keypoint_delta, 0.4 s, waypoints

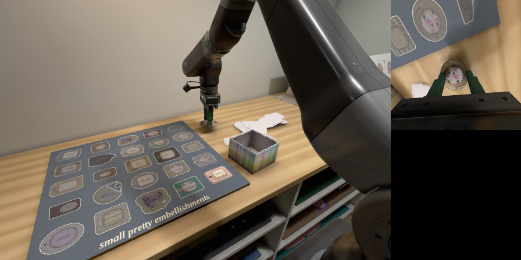R 49 354 712, 0 100 0, -19 0 98, 47. Base. Camera 403, -1 49 87, 100 1 0

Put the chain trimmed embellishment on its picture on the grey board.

R472492481453501515548501487 B500500500
